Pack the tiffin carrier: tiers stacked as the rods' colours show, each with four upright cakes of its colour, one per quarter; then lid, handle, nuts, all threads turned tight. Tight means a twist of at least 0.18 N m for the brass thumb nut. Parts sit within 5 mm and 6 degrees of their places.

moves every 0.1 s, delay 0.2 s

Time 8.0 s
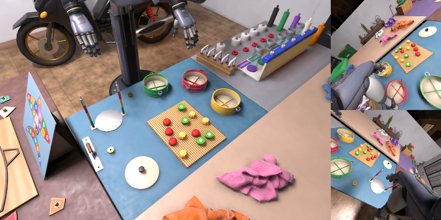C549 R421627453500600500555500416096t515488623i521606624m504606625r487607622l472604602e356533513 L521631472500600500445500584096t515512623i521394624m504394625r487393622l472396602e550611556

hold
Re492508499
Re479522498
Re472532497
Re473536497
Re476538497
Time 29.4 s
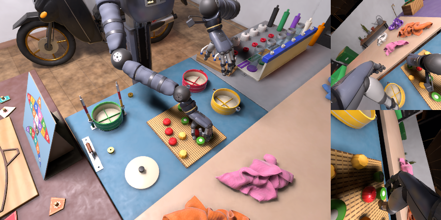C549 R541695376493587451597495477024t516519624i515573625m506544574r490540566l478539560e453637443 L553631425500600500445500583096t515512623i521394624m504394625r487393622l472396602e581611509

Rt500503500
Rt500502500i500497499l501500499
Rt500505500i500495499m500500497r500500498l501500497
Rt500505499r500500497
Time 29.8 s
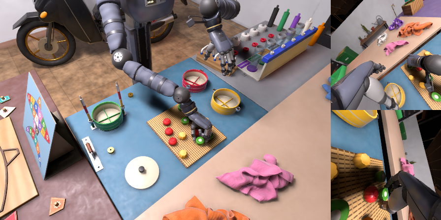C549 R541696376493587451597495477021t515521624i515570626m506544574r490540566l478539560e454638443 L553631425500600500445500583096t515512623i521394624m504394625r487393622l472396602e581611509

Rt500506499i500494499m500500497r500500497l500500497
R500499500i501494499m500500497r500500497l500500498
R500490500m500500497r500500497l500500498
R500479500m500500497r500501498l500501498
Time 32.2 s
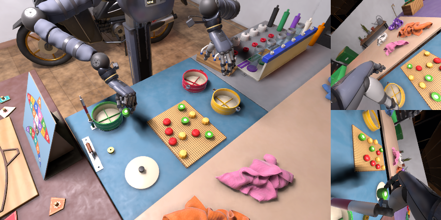C549 R457667394494586450597494478017t516524624i515568625m506544566r490541559l478540554e372599455 L553631425500600500445500583096t515512623i521394624m504394625r487393622l472396602e582611509

R457516511
R463518509
R471523507
R479530506
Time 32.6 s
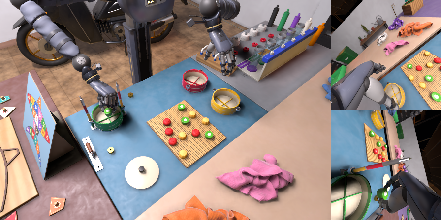C549 R438672398494586450597494478017t516524624i515568625m506544566r490541559l478540554e367580460 L553631425500600500445500583096t515512623i521394624m504394625r487393622l472396602e582611509

R488536504
R496538502
R499534501
R500525501
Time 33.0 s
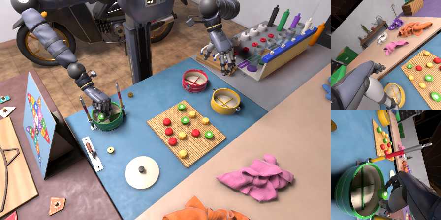C549 R430685400494586450597494477017t516524624i515568625m506544566r490541559l478540554e365586463 L553631425500600500445500583096t515512623i521394624m504394625r487393622l472396602e582611509

R500515501
R499507501
R500502500
hold
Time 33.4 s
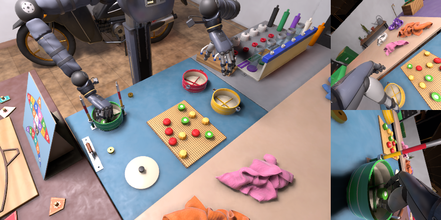C549 R430695400493587450597494478017t516524624i515568625m506544566r490541559l478540554e369591458 L553631425500600500445500583096t515512623i521394624m504394625r487393622l472396602e582611509

R500500500
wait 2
Rt500502500i500497500
R500499500t500499500i500499500
Rt500498500i500501500
R500497500t500497500i500503500
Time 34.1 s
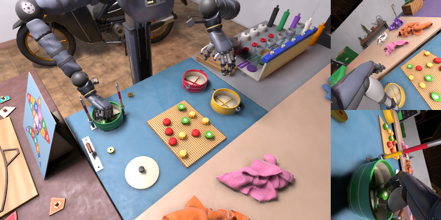C549 R430695400493587450597494477018t516523624i515569625m506544566r490541559l478540554e369592457 L553631425500600500445500583096t515512623i521394624m504394625r487393622l472396602e581611509

R500489500t500497500i500504500
R501480500t500493500i500509500m500500502r500500502l500500501
R501471500i500508500m500500505r500499504l500499504
R502465500i500506500m500500506r500499505l501499504
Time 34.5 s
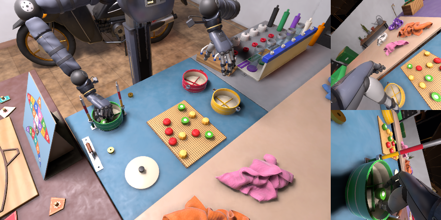C549 R430692400493587450597494477023t515520624i515572625m506544566r490541559l478540554e368591458 L553631425500600500445500583096t515512623i521394624m504394625r487393622l472396602e582611509

R507469499501502500500t500498500m500500505l501499504
R513477498503503499500r500500502
R517481497504504499500r500500502
R523482494505506499500m500500501
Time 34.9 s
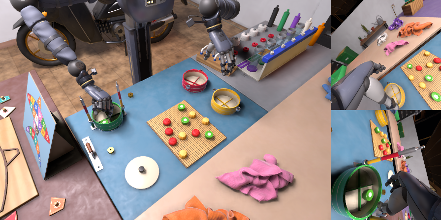C549 R432679400493587451597495476032t515514624i515580625m506544573r490540565l479539558e365584463 L553631425500600500445500583096t515512623i521394624m504394625r487393622l472396602e581611509

R530484494506508498500
R536485493507509497500
R542486491509511496500
R548488491510512495500
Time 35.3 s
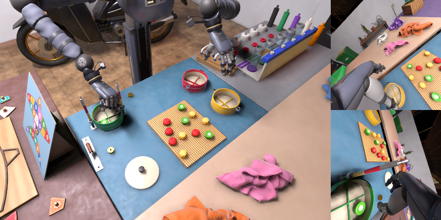C549 R442672398490591459594495466033t515514624i515580625m506543574r490540566l479539559e368582459 L553631425500600500445500583096t515512623i521394624m504394625r487393622l472396602e582611509

R552490491510513494500
R553492491510514494500
R553494490510514493500
R552496490509514493500
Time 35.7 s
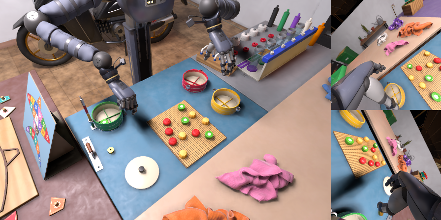C549 R463668395491597475586495449033t515514624i515580625m506543574r490540566l479539559e374602453 L553631425500600500445500583096t515512623i521394624m504394625r487393622l472396602e581611509

R552499490509514492500
R552500490508514492500
R551501491508514492500
R551503491507514491500e547521489
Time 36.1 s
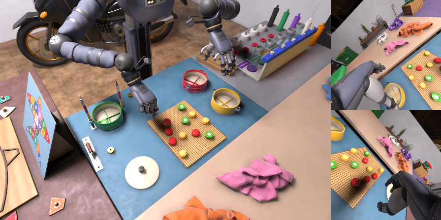C549 R486667392499600491572495431033t515514624i515580625m506544574r490540566l479539559e392622445 L553631425500600500445500583096t515512623i521394624m504394625r487393622l472396602e581611509

R551505491506513490500
R550506492506513490500
R550507492506514490500
R550509491505514490500
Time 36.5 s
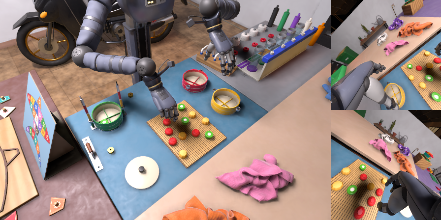C549 R509668389511599502556495418033t515514624i515580625m506544574r490540566l479539559e414632440 L553631425500600500445500583096t515512623i521394624m504394625r487393622l472396602e581611509

R550512492504513489500
R548515492503513489500
R546519493503513489500
R543523493502512490500
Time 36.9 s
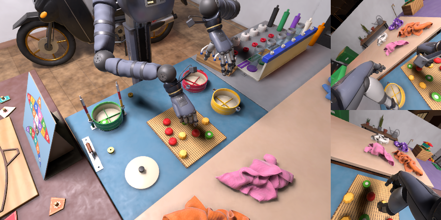C549 R531672386527596506538496408033t515514624i515580625m506544574r490540566l479539559e435638441 L553631425500600500445500583096t515512623i521394624m504394625r487393622l472396602e582611509

R535527494501510492500
R525528496500508494500
R512524498
R503518499
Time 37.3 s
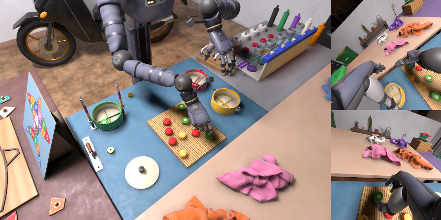C549 R549683383540592505522496403033t515514624i515580625m506544574r490540566l479539559e453641446 L553631425500600500445500583096t515512623i521394624m504394625r487393622l472396602e582611509

R499511499
R499505500500500499500
hold
R500500500
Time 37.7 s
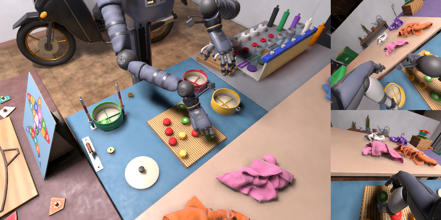C549 R551689383542591504520495402033t515514624i515580625m506544574r490540566l479539559e458642449 L553631425500600500445500583096t515512623i521394624m504394625r487393622l472396602e582611509

hold
hold
R499504499t500504500i500496500
R499509499t500505500i500495500
R500512500500501500500i500495500
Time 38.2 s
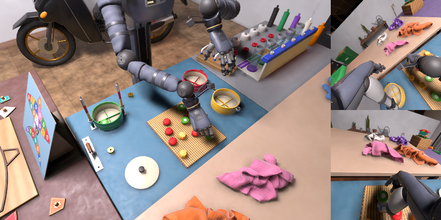C549 R551690383542590504520495402033t515514624i515580625m506544574r490540566l479539559e458643449 L553631425500600500445500583096t515512623i521394624m504394625r487393622l472396602e581611509

R500513501t500504500i500495500
R500510501t500503500i500495500
R500507500t500503500i500495500
R500504499t500503500i500495500
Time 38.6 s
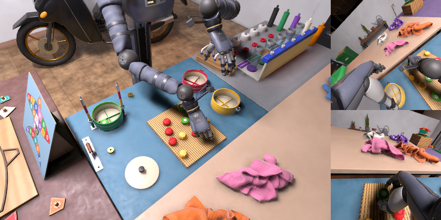C549 R551695383542590503519495402024t516519624i515573626m506544574r490540566l479539559e459643450 L553631425500600500445500583096t515512623i521394624m504394625r487393622l472396602e581611509

Rt499500500i500498500
Rt499505500i500495499m500500498r500500498l500500499
Rt500505499m500500497r500500497l501500497
Rt500507499i500494499m500500497
Ri501494499m500500497r500500497l501501497
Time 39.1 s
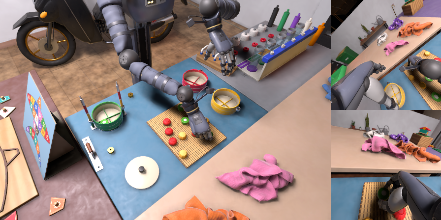C549 R551696382543590503519495402021t515520624i515570626m506544574r490540566l479539559e460643450 L553631425500600500445500583096t515512623i521394624m504394625r487393622l472396602e581611509

Rm500500497r500500497
Rm500500497l500501498
Rm500500497r500501498
hold
hold
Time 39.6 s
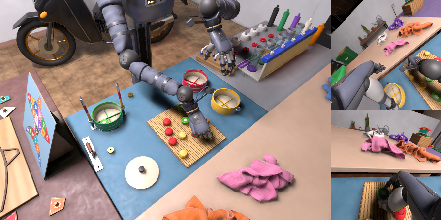C549 R551696382542590503519495402019t515522624i516569625m507544568r490540561l479540554e460643450 L553631425500600500445500583096t515512623i521394624m504394625r487393622l472396602e581611509

R500493500e496497496
R499484500
R498475499
R496472499
R491474496
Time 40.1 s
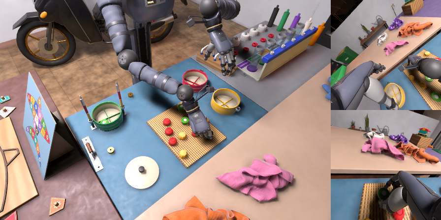C549 R551693382542591503519495402019t515522624i516568625m507544567r490541560l479540554e458642449 L553631425500600500445500583096t515512623i521394624m504394625r487393622l472396602e581611509

R488479495
R488486494
R490492495
R494496497t501506499i500495499r500501499l500500499
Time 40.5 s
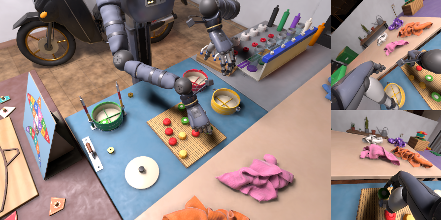C549 R547682381542591503518495402018t515523624i516568625m507544567r490541560l479540554e453641446 L553631425500600500445500583096t515512623i521394624m504394625r487393622l472396602e582611509

R498499500
hold
hold
B499500500
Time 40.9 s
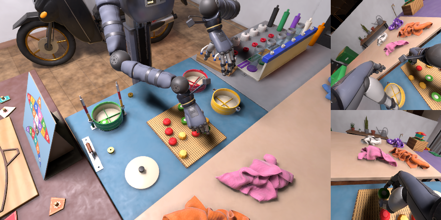C549 R545680379542590503519495402018t515523624i515568625m507544567r490542559l478540553e451641445 L553631425500600500445500583096t515512623i521394624m504394625r487393622l472396602e582611509

B490500500
B475500500
B461500500
B455500499
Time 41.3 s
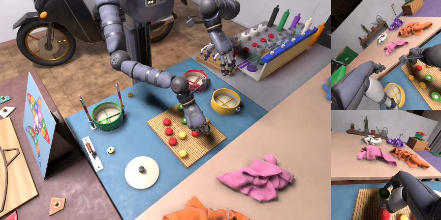C549 R544681380542591504519495402017t515523624i515568625m507544567r490542559l478540553e450641447 L553632425500600500445500583096t515512623i521394624m504394625r487393622l472396602e581611510

B458500499
B468500499
B485500500
hold
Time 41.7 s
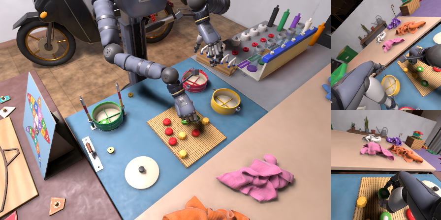C549 R533679396543590503519494402017t515523624i515568625m507544567r490542559l478540553e440641461 L542630442500600500445500583096t515512623i521394624m504394625r487393622l472396602e571611525

hold
hold
hold
hold
